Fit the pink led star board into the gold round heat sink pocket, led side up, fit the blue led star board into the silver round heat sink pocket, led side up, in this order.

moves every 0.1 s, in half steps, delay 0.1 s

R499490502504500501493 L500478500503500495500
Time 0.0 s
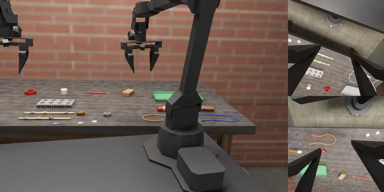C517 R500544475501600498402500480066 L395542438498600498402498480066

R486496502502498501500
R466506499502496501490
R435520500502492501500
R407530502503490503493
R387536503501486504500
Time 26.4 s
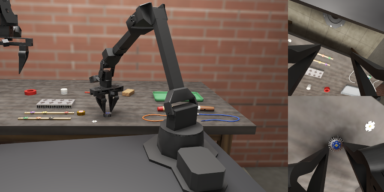C517 R463594495494600498418494443032 L396542437498600498402498480066

hold
hold
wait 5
R499426504508502506508
R505384496510506507500
R511354488515510508500
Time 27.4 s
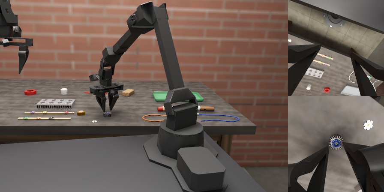C517 R463592495494600499418494442034 L396542437498600498402498480066

R517356481515514510500
R520376476518514512500
R520396474516514512500
R516422477515510510500
R509442481512508507500
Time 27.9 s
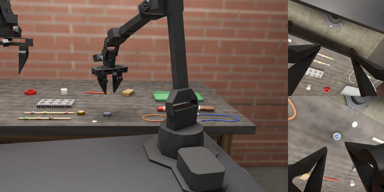C517 R466570491489599507414494449040 L396542438498600498402498480066

R505460488
R498470494
R495476497505500505500
R496478499
hold
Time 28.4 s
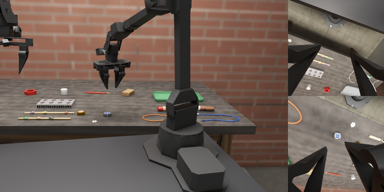C517 R468565489488599510413494452040 L396542438498600498402498480066

hold
hold
hold
hold
hold
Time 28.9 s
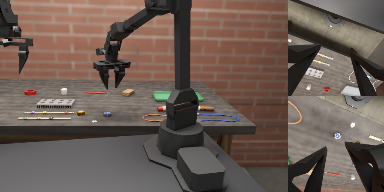C517 R468565489488599510413494452040 L396542438498600498402498480066

hold
hold
hold
hold
hold
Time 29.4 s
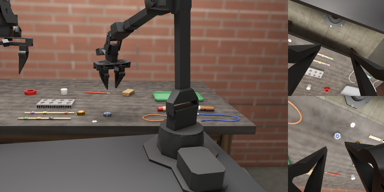C517 R468565489488599510413494452040 L396542438498600498402498480066

done
